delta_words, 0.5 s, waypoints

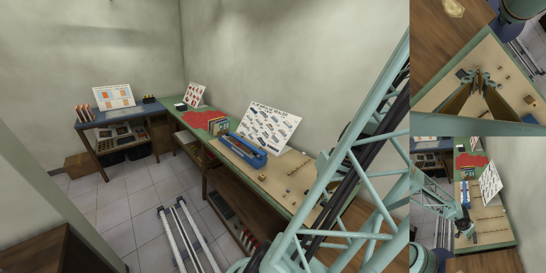R 515 578 389, 0 100 0, -95 0 31, 5. Base. Camera 647, 0 53 85, 100 0 0

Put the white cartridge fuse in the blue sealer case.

R left 38 up 76 away 68 tipnear 1 ccw 4 close 4 B500500500
